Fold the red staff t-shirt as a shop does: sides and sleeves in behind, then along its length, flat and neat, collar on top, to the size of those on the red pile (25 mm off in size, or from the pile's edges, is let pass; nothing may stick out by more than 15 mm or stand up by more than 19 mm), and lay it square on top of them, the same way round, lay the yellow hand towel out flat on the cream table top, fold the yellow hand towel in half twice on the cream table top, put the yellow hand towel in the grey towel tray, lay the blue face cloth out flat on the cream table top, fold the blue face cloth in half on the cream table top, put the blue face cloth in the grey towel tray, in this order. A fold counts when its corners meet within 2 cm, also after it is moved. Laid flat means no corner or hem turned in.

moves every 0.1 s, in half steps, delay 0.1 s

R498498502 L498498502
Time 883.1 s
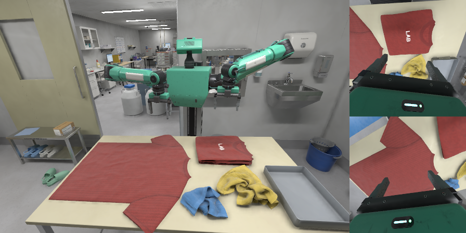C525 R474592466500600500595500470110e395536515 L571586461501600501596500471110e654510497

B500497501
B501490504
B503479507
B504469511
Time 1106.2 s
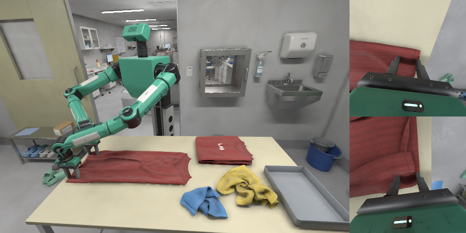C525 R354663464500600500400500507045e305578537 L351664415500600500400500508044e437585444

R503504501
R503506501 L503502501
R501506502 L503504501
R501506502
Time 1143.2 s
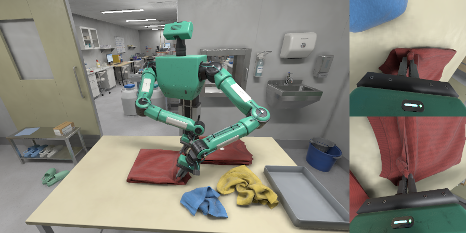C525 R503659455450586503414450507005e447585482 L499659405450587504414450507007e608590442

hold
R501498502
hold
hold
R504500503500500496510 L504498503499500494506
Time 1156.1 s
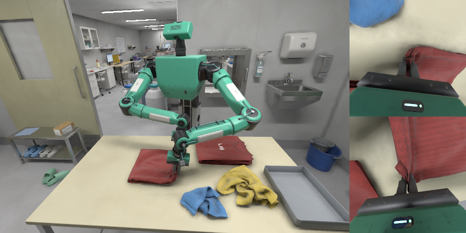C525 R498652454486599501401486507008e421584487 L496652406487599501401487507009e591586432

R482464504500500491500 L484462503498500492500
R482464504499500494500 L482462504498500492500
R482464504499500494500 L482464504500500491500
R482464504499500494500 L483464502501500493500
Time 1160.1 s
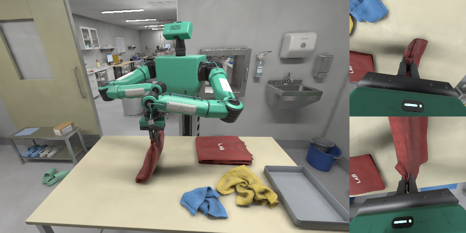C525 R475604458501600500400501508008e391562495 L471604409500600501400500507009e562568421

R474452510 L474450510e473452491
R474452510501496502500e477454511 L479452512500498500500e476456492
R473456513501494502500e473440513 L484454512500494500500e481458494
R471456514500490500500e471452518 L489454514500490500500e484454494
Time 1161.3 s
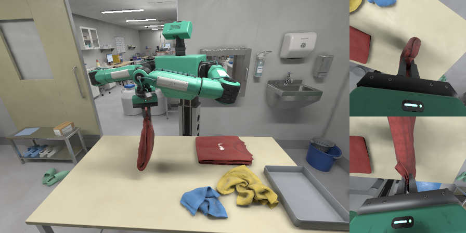C525 R454581467500600500402500479008e374541508 L464581419500600500402500479009e555545417

R471490514500476500500 L510490524502476499500e504476500
R473492513500478500500 L508490525500478500500e506494499
R476494510500478500500 L510492524500478500500e504502500
R478494509500478500500 L510494526500478500500e500500500
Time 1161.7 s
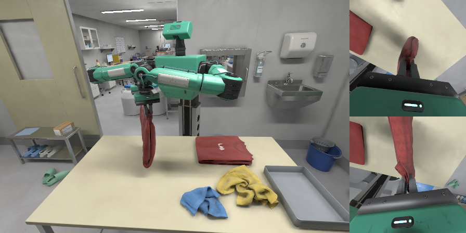C525 R448579469501600500407500462008e369539515 L466579424500600500407500462009e557540417

R478496509500478500500 L510496526500478500500
R478496509501478502500 L511496528500476500500
R480496510501478502500 L511496528500476500500
R481496507500476500500 L513496527500478500500
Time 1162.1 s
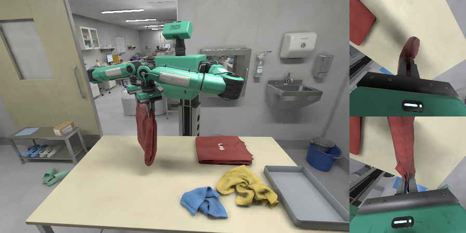C525 R443579471500600500415500447008e366539519 L468579430500600500415500447009e559540417

R481498507500476500500 L512496530502478499500
R483498506500478500500 L510496531502478499500
R482496504500478500500 L510498529500476500500
R484496503500478500500 L512498530500478500500
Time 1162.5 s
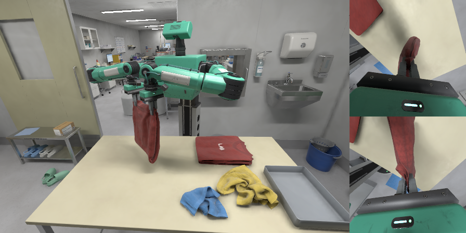C525 R438578472501600500427501432008e363540524 L471578436500600500427501431009e560540417

R487498504500478500500 L512496530500478500500
R487498504498480501500 L510496529500480500500
R488498503498482501500 L509498527500482500500
R492498502500484500500 L507498523500484500500
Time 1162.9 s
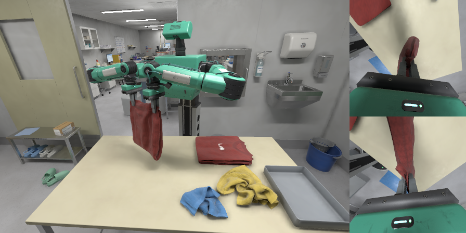C525 R434578472501600500438500421008e362541527 L473578442500600500438500421009e560540417

R494498501500486500500 L507498519500486500500
R496498502501488502500 L506498517500488500500e500494500
R499498503501492502500 L506498513500490500500
R501498502500494500500 L504498509
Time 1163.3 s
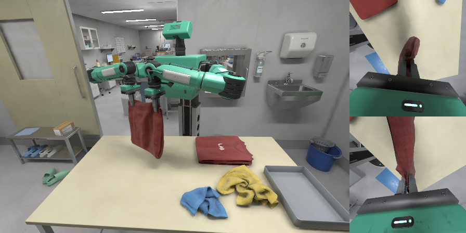C525 R433578472500600500445500416008e362541528 L473578445500600500446500416009e560539417

R501498502 L504498507500496500500
hold
R501498502
hold
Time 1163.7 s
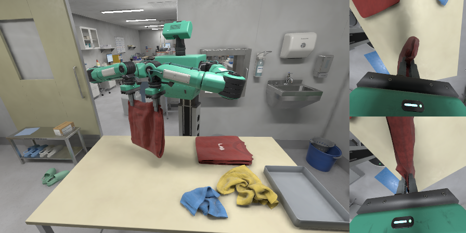C525 R433578472500600500446500416008e361541528 L474578446500600500447501415009e560539417

hold
hold
hold
L503498501
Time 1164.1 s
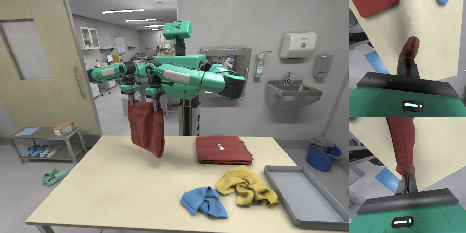C525 R433578472500600500446500416008e361541528 L474578446500600500447501415009e560539417

R505498502 L504498500
hold
L504498503
hold
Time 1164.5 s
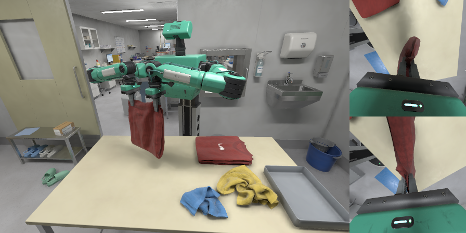C525 R433578472500600500446500416008e362541528 L474578446500600500447501415009e560539417

hold
hold
hold
hold
hold
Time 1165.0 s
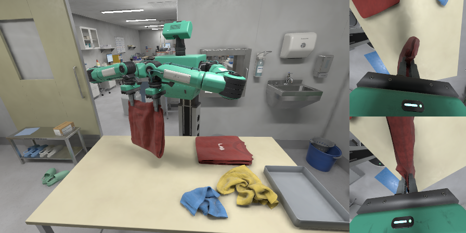C525 R433578472500600500446500416008e362541528 L474578446500600500447501415009e560539417

hold
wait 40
B499500503
B498501510
B496502519
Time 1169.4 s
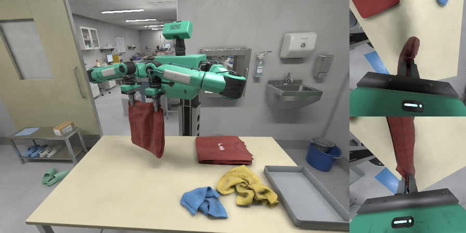C525 R433578472500600500446500416008e362541527 L474578446500600500447501415009e561539417

B494504528
B491505538
B490505547
R505496502 B488505553
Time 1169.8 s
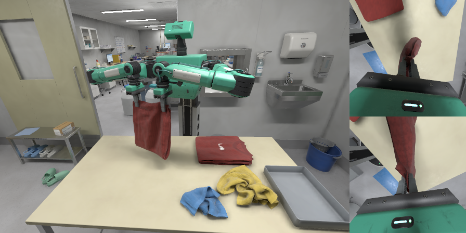C525 R443579467501600500454501411008e368541516 L486578445501600500454501411009e575539423

B486507560
B485507567
L505498503 B484507572
B483508576
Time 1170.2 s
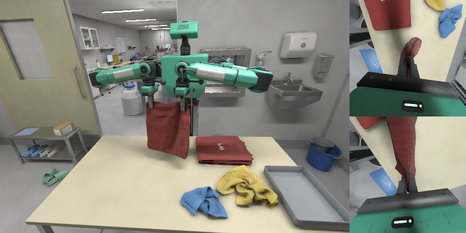C525 R466578460500600500470501404008e383541495 L513578446500600501471501404009e604539441

B483509579
B483508579
B482508579
B482508578
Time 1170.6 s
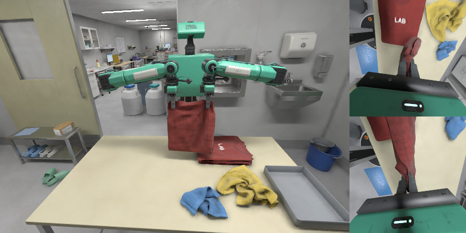C525 R502578457500600501497501400008e416541466 L551578456500600501498501400009e643539480

B482508577
B484507573
B485507570
B486507563
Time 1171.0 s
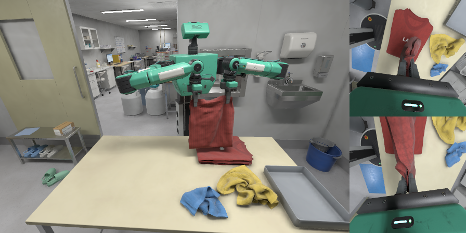C525 R533578463500600500520500402008e446541451 L580578472500600500521500402009e664539516

B487507556
B489505549
B491504542
B493504533
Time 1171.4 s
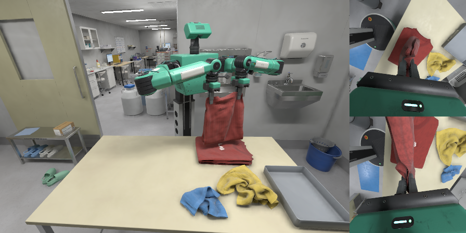C525 R551578470500600500535500406008e464541446 L597578487500600500535501407009e672539538

B495503524
B497501513
hold
hold
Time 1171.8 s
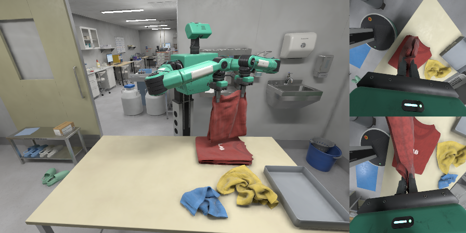C525 R560578474500600500542500409008e475541444 L605578495500600500543500410009e675539551

hold
hold
hold
hold
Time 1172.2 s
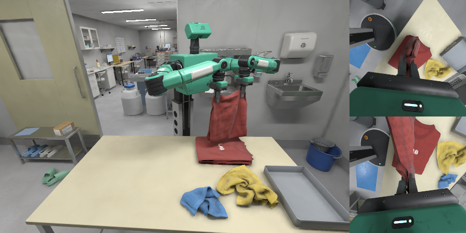C525 R560578474500600501542500409008e475541444 L604578494500600501543501410009e675539551

hold
hold
hold
hold
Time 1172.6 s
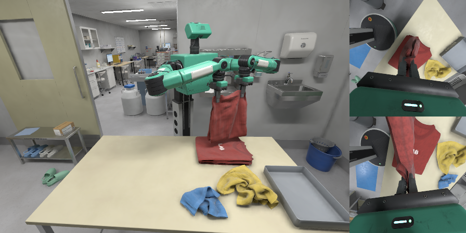C525 R560578474500600501542500409008e474541444 L604578494500600501543501409009e675539551

hold
hold
hold
hold
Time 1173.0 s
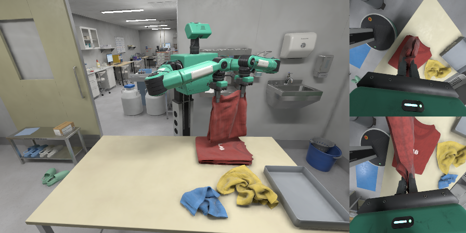C525 R560578474500600500542500409008e474541444 L604578494500600501543501409009e675539551

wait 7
R497498501500498500500 L496498502500498500500
R495498497500496500500 L493498503500496500500
R488498493498494499500 L488498504498494499500
R484498488497490501500 L481498505498492499500
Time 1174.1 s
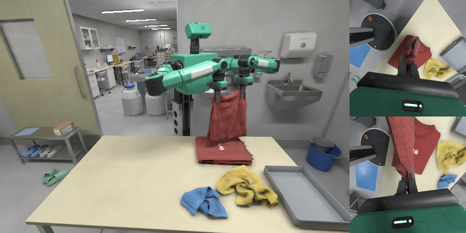C525 R560578474500600501543501410008e474541444 L603578494500600501544501410009e675539551

R479498485499486502500 L472498504500488500500
R477498479500484500500 L465498504500484500500
R477498477500482500500 L457498505500480500500
R475498476500480500500 L455498505500478500500
